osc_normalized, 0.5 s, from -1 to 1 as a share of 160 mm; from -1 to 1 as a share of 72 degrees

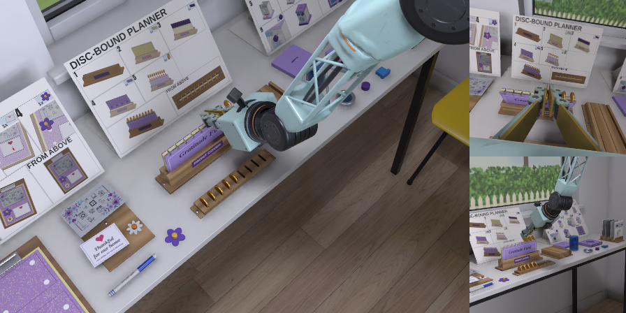R 1094 179 167, 81 -2 -59, -3 -100 0, 4. Camera 374 698 1186, 46 -37 -80, -69 -72 -6

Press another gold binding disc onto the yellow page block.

[0.082, -0.002, -0.011, 0.000, 0.000, 0.000, 1.00]
